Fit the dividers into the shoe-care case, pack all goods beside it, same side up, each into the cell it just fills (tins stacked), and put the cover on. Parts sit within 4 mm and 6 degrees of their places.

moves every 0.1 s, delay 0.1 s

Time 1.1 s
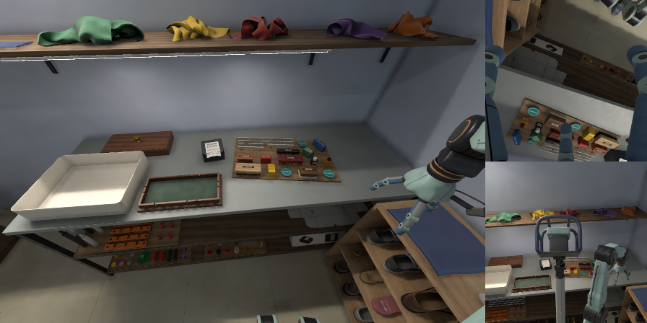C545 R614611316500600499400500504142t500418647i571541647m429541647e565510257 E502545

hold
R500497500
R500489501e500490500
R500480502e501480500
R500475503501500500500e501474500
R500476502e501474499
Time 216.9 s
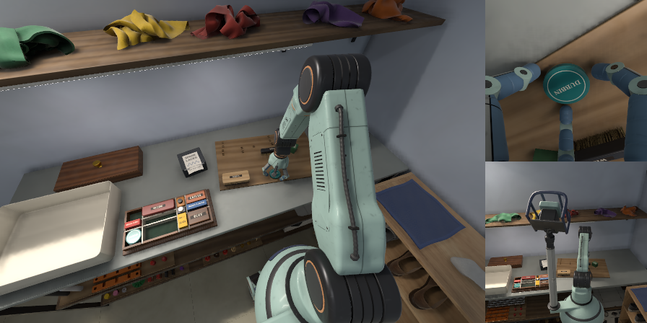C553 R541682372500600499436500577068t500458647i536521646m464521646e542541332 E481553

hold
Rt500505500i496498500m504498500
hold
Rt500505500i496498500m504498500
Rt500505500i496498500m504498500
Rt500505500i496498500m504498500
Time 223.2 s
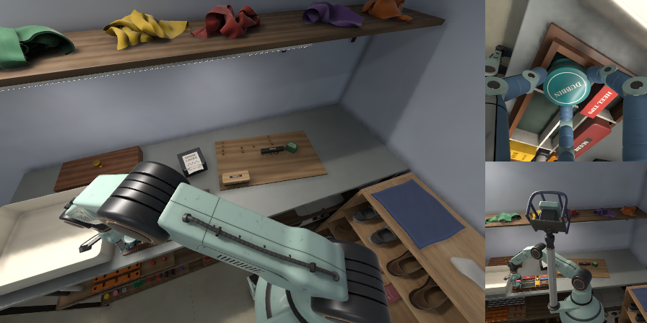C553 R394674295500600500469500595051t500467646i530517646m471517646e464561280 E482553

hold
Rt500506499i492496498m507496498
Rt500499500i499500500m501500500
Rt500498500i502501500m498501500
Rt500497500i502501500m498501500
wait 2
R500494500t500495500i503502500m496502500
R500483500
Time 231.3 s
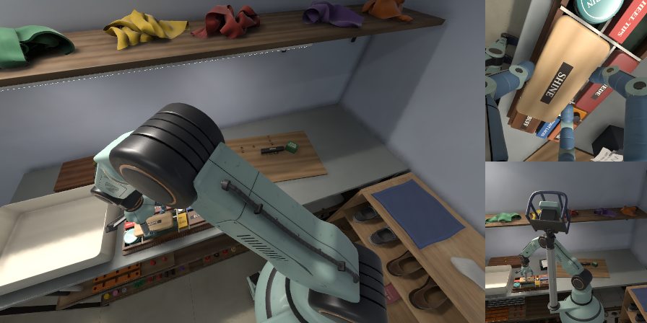C553 R417660306500600500469500595064t500452647i531520646m469520646e479539286 E481553

R500506502500499500500
R500513503
R500517502
R500515500
R500509500
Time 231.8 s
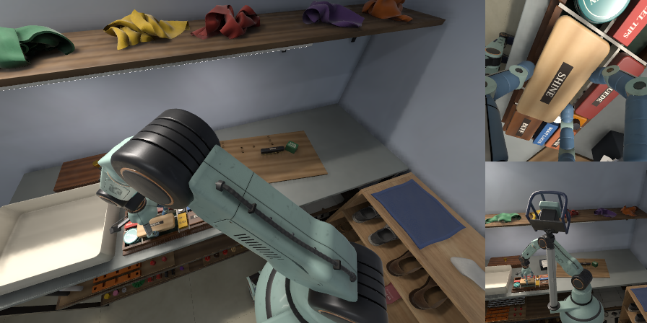C553 R417666306500600499469500595064t500452647i530520646m469520646e477542287 E481553

hold
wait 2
R500500500
hold
R500502501
R500503501
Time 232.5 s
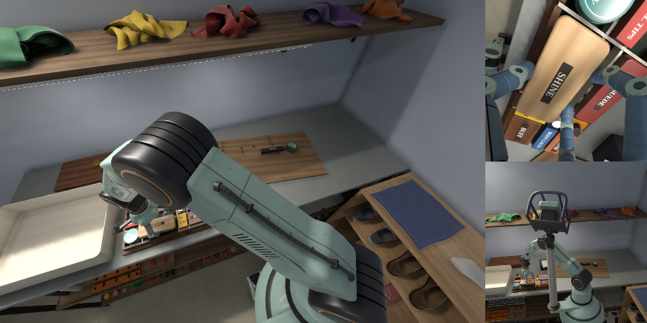C553 R417668306500600500469500595064t500452647i530520646m469520646e476544287 E482553

R499504500
R499504500
R500504500
R500505500
R500505500
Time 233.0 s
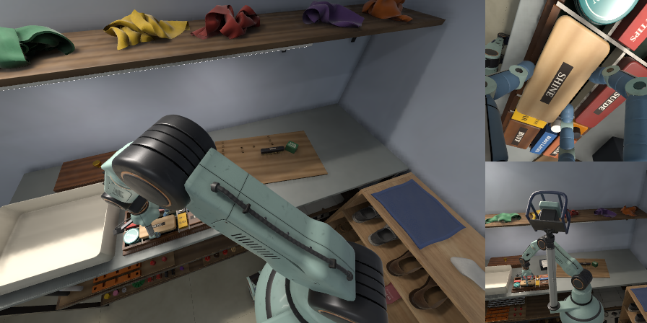C553 R417670307500600500469500595064t500452647i530520646m469520646e475545287 E482553

R500505500
R500504500
R500504500
R500504500
R501504500
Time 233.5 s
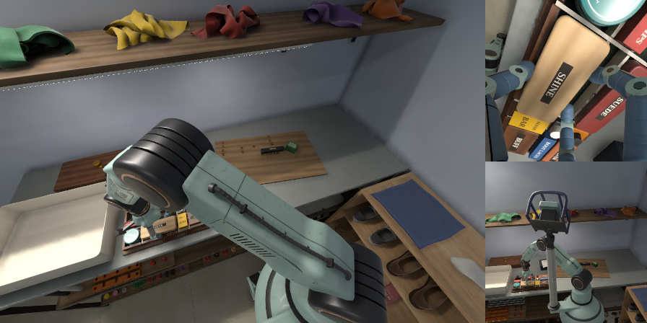C553 R417673306500600499469500595064t500452647i530520646m469520646e474547288 E481553

R501503499
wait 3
Rt500509499i499496500m501496500
Rt500501500i499500500m501500500
Rt500498500i502501500m498501500
Rt500496500i504501500m496501500
Rt500493500i512505500m488505500
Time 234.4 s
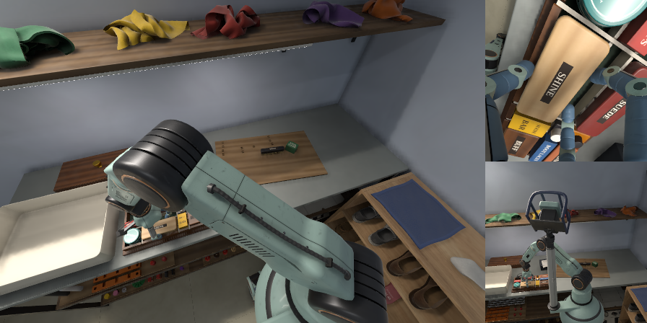C553 R417674306500600500469500595067t500450647i531521646m469521646e474548288 E481553

Ri513505500m488505500
Rt500499500i509503501
Rt500504500m496501501
R500494500t500501500i504502501m496502501
R500482500i503502500
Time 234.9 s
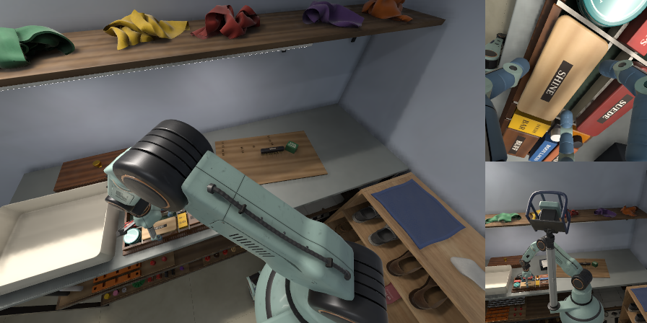C553 R417674306500600499469500595088t500446647i544526647m456526646e474548288 E481553

R500474500m498501500
R500471500
R500479500
R500491500
hold
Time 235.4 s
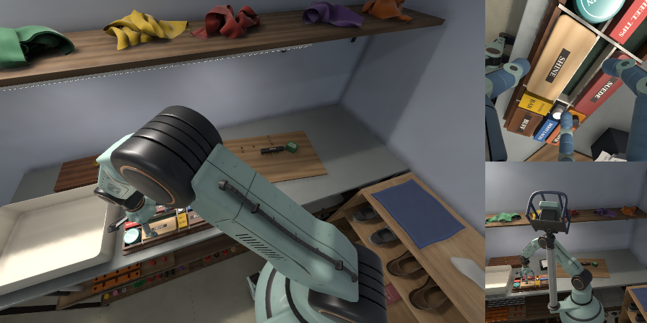C553 R417662306499600500469500595092t500446647i547527647m453527647e478541286 E481553

R500500500
hold
R505500504t500512500i490494500m510494500
R514500510500501500500
R527500519500502500500t500512500i490494500m510494500
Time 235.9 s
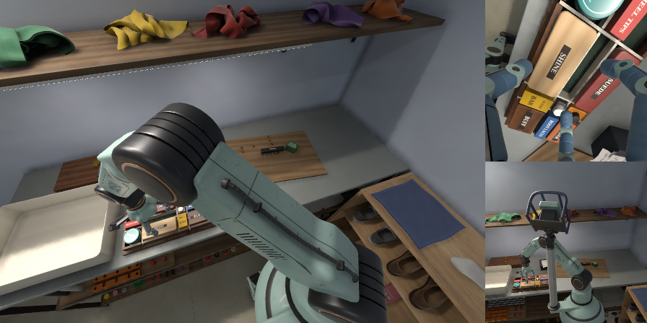C553 R418662308500600499469500595081t500452647i542525647m458525647e479540287 E481553

R539500528501503500500t500502499i497498499m503498499
R547500534500504500500t500507498i491495498m509495498
R550500536500504500500t500502500i498498500m502498500
R552500537500504499500t500506499i493496499m507496499
R552500537500504499500t500499501i501501501m499501501
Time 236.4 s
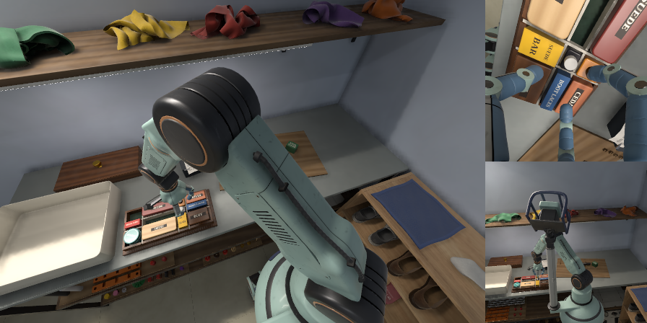C553 R442662324499600500475500597060t500462646i533519646m467519646e490533295 E481553

R552500538501504499500
R552500538501504499500
R552500537500504499500
R552500537500504499500i501500500m499500500
R552500537501504499500
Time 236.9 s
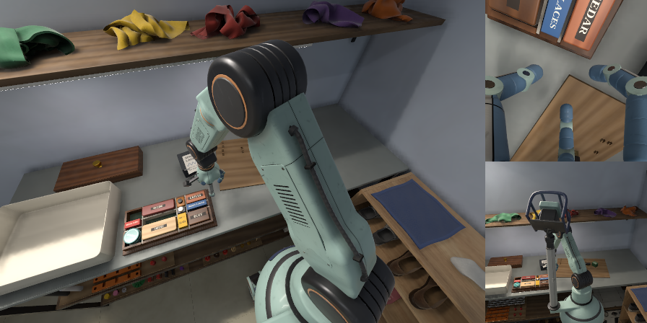C553 R470662345499600499482501598061t500461647i533520647m467520647e505529306 E481553

R552500537501504499500
R552500537500504500500
R552500537500504500500
R552500537501504499500
R552500537501504499500
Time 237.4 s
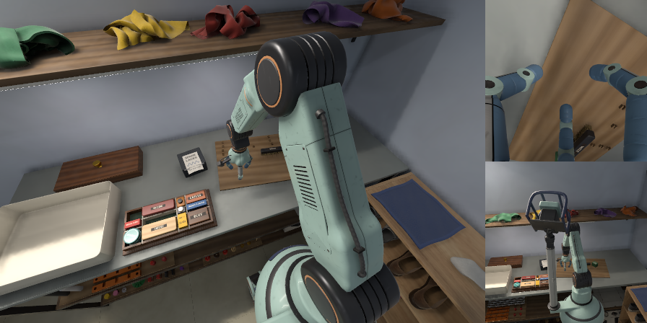C553 R499662365499600499490501599062t500461647i534520647m466519647e520530316 E481553

R551500537500504499500
R551500537500504499500
R552500537501504499500
R551500536501504499500
R551500537500504499500
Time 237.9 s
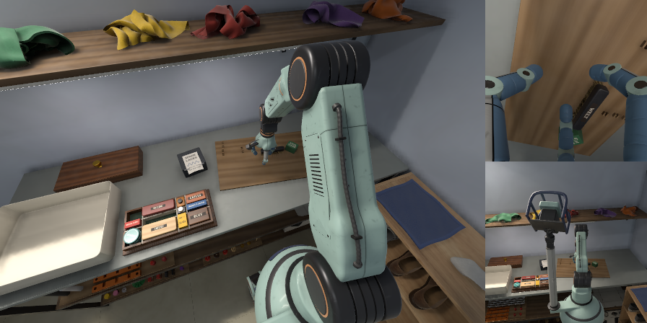C553 R527662386499600499498500600062t500461647i534520647m466519647e535535326 E481553

R552500537500504499500
R552500537501504500500
R552500537501504500500
R551500536501504499500
R550500536500504499500
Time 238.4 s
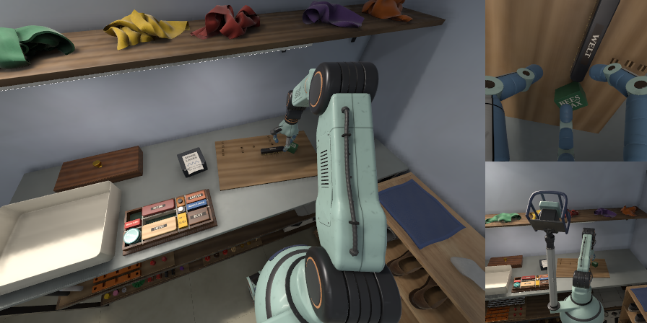C553 R556662406499600499505501600062t500461647i534520647m466519647e550546335 E481553

R543500531500503499500
R532501522501502499500
R518500513
R507500506501501500500
R501500501
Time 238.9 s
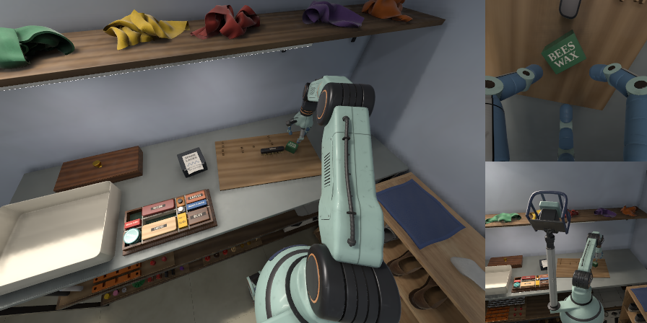C553 R573662419500600499509501600062t500461647i534520647m466519647e560560342 E481553

hold
hold
R495508497
R490517495
R488525494500500499500
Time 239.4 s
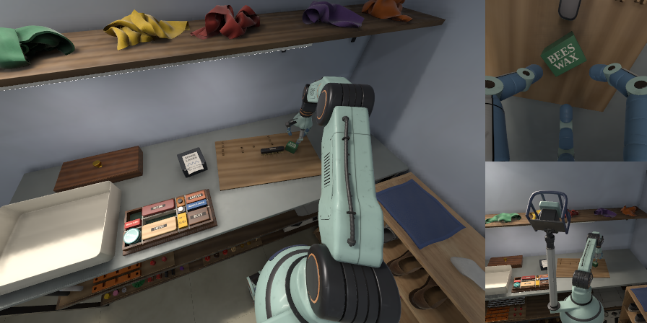C553 R572664418500600500510500600062t500461647i534520647m466519647e560561342 E481553

R489529494
R493525497
R498516499
R500508500
hold
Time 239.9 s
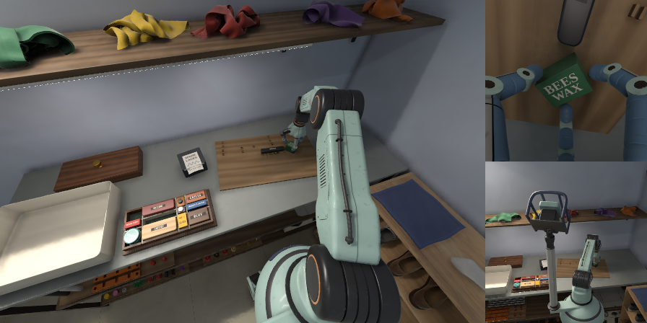C553 R568676416500600500510500600062t500461647i534520647m466519647e558565344 E481553

hold
hold
Rt500505500i496498500m504497500
hold
Rt500505500i496498500m505498500
Rt500505500i496497500m505498500
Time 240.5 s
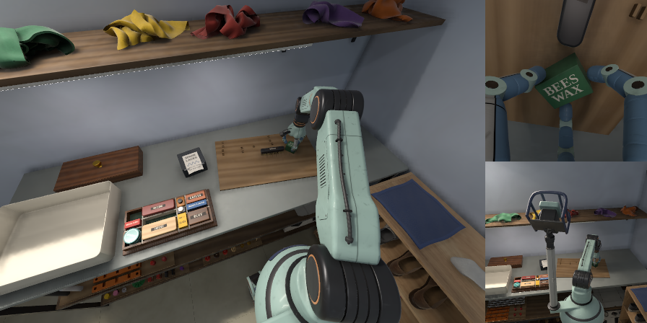C553 R568676416500600500510500600054t500465647i531518647m469517647e558566344 E481553

Rt500505500i496497500m505498500
Rt500501500i496498500m501499500
Rt500503499i496498499m504497499
Rt500507498i491495497m509494497
Rt500511496i488493495m514492494
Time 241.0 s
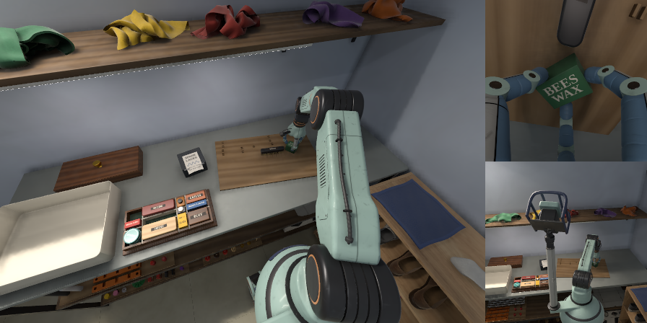C553 R568676416500600500510500600048t500468647i528516647m472516647e558566344 E481553

Rm513492495
R500494500
R500484500t500509497
R499473500
R497463499
R486466492500498500500
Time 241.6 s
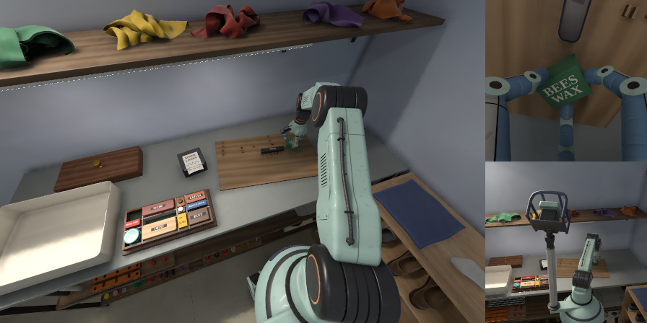C553 R568670416500600500510500600046t500469646i527515646m473516646e558561342 E481553

R468479482500495500500
R454491475500493500500
R447497471500492500500
R445499470499492500500
R447500471499492500500
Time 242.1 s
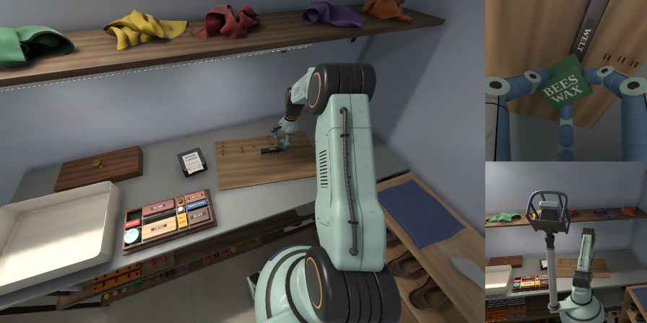C553 R550660406501600501500499600046t500469646i527515646m473516646e548545335 E481553

R446501470499492501500
R446500471500492501500
R445500470500492500500
R446500470499492500500m511492495
R445500470499492501500
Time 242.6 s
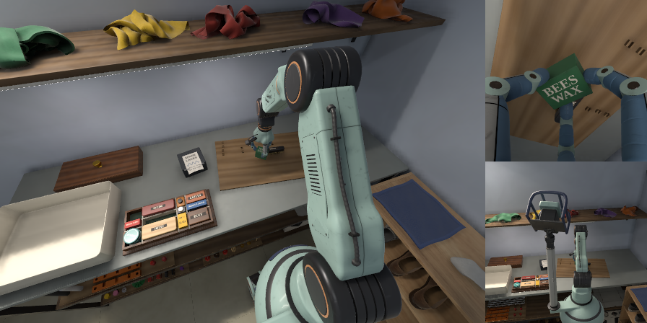C553 R520660389501600501485499599046t500469646i527515646m473516646e532537327 E481553

R446500471499492501500
R446500471500492500500
R447500471500492500500
R445500470499492501500
R445500470499492501500
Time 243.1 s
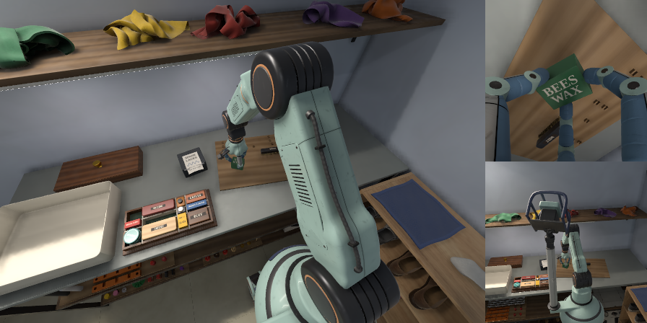C553 R491660373501600501470500595046t500469646i527515646m473516646e517534319 E481553

R446500470500492501500
R445500469500492501500
R447500470499492500500
R447500471499492500500m510491496
R445500470500492501500
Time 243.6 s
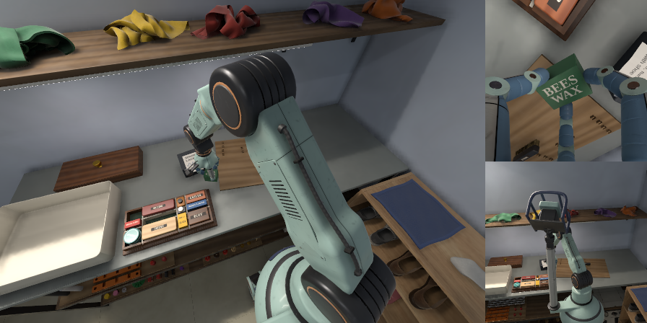C553 R461660356501600500456500590046t500469646i527515646m473516646e502535311 E482553

R446500470500492501500
R447500471499492501500
R446500471499492501500
R446500470500492500500
R446500470500492500500
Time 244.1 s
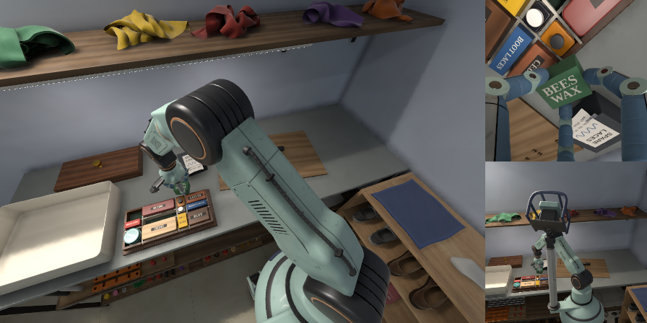C553 R431660340501600500443500582046t500469646i526515646m473515646e487542303 E482553

R446500470500492501500t500510497i491494497m511493496
R447500471500492501500
R447500471500492501500
R450500472500493501500
R458500476500494501500
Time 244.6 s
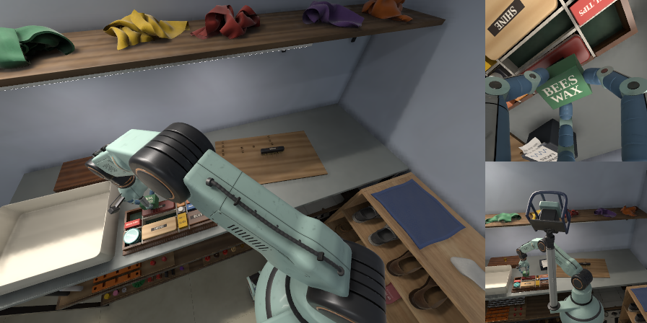C553 R401660323501600500431500572046t500469646i527515646m473515646e471556293 E481553

R467500482500495501500
R480500489
R492500495499499500500
hold
R500499501500500501500
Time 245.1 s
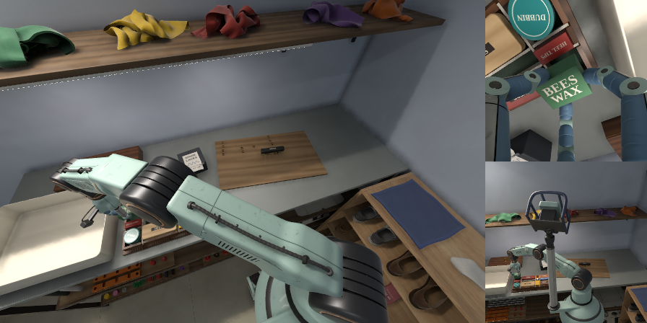C553 R387660315501600500426501567046t500469646i527515646m473515646e464569288 E482553

hold
hold
R499506502
R497512504500500499500
R497515503
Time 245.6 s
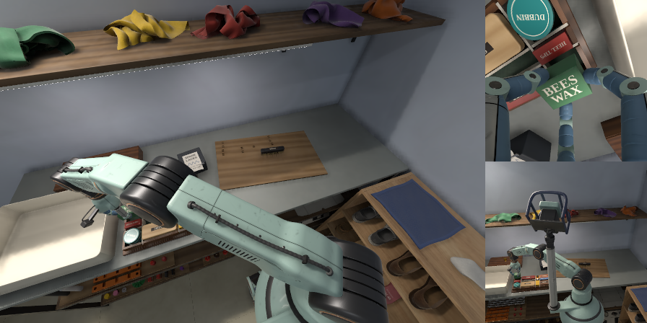C553 R386661315500600500426500567046t500469646i527515646m473515646e464569289 E482553

R499515501
R500509500
hold
hold
hold
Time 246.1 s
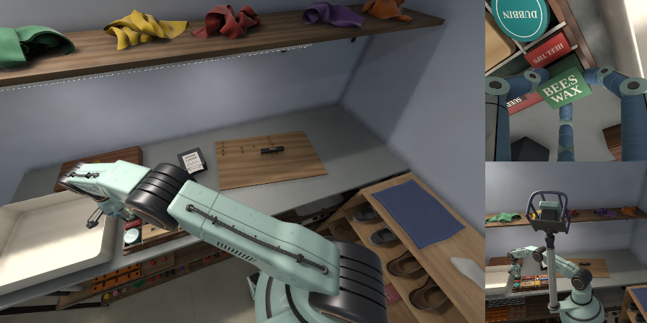C553 R386667316501600500426501567046t500469646i527515646m473515646e462575289 E481553

R500500499
R500501499
R500502499
R500504500i491493497m510491496
R500504500
R500504500
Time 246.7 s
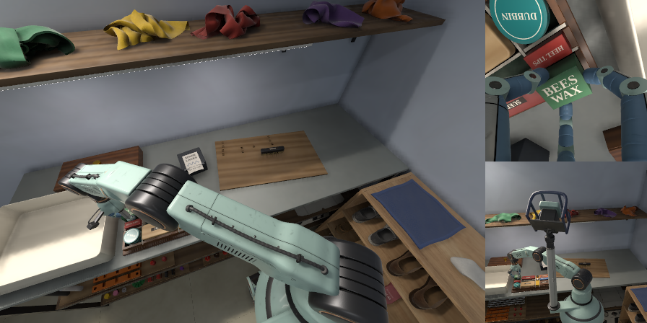C553 R386668316501600500426501567046t500469646i527515646m473515646e462575289 E481553

R500504500
R500505500
R500504500
R500503500
hold
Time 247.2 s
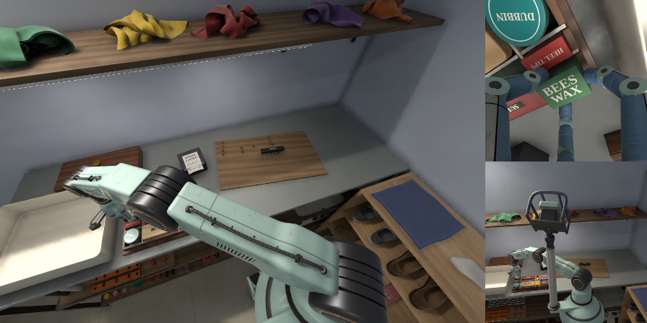C553 R386670316501600500426501567046t500469646i527515646m473515646e462577289 E482553

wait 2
R500500500t500505499i496497499m505496499
Rt500501500i499500500m501500500
Rt500498500i502501500m498501500
Rt500497500i502501500m498501500
hold
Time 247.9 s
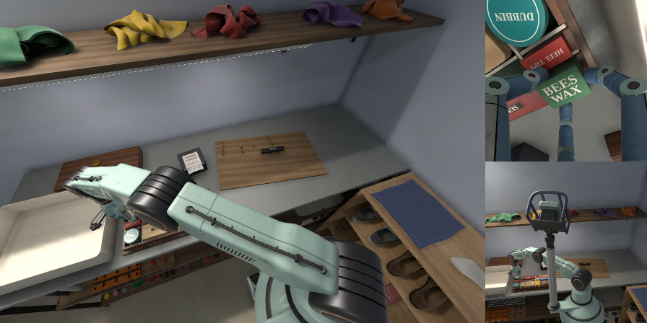C553 R386671316501600500426501567049t500467647i528516646m472516647e462577289 E481553

Ri502501500
R500493500t500496500i505503500m496503500
R500482500
R500474500
R501472500m498501500
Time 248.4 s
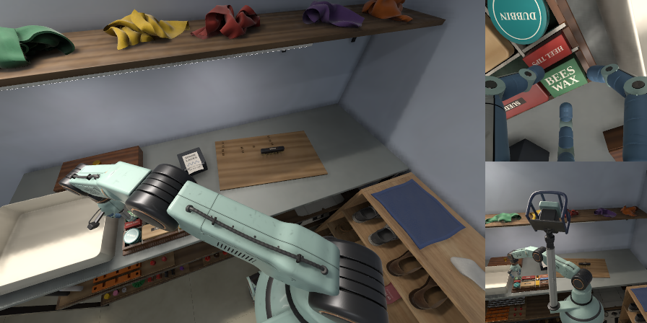C553 R386667316501600500426500567059t500462647i532518646m468518647e463574289 E482553

R500478500
R500490500
hold
R500500500
hold
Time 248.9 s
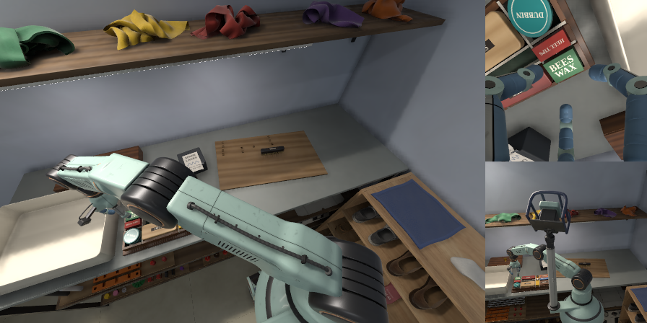C553 R386658316501600500426501567061t500461647i534519646m466519647e464570288 E482553

R502496501t500505500i496498500m504498500
R507490504500501500500
R520488512500503500500t500501500i499500500m501499500
R537492523500504500500t500505499i494497499m506497499
R549497531500505500500t500501500i500500501m501500500
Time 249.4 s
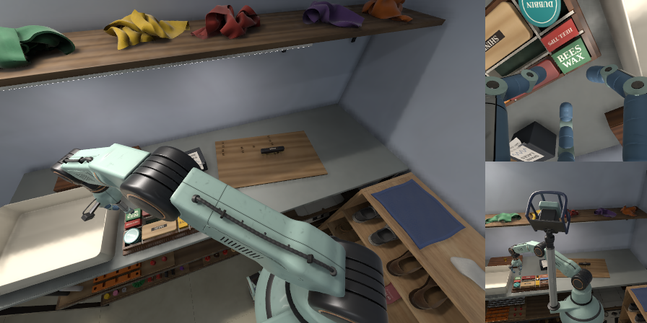C553 R392655320501600500428500569055t500465647i531518646m469518646e467563290 E482553

R553499533500506500500t500504499i496498499m504498499
R554500533500507499500t500499500i501500500m499500500
R553500532500507499500i501500500
R553500532500506500500
R554500533500506500500
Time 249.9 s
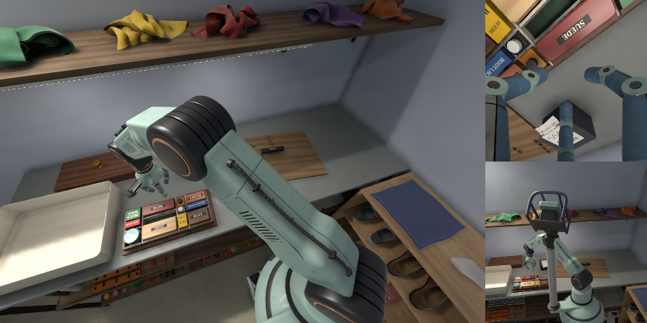C553 R421654337500600500436500577050t500467646i529516646m471516646e482545299 E481553

R553500533500506499500
R554500533501507499500
R553500533501507499500
R553500533500506499500
R553500533500506499500
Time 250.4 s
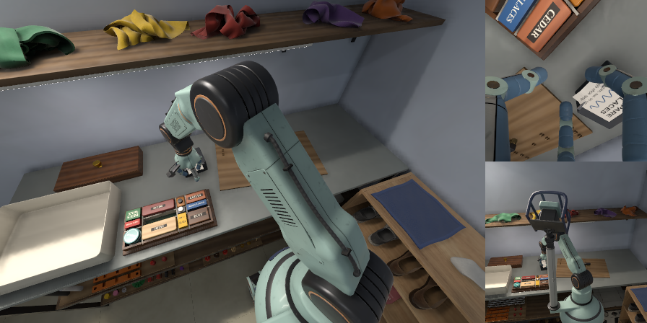C553 R450654356500600500446500584051t500467646i529517646m471516646e497536308 E481553

R553500533500506500500
R554500532500506500500
R554500533501506499500
R553500533501506499500
R553500533500507499500
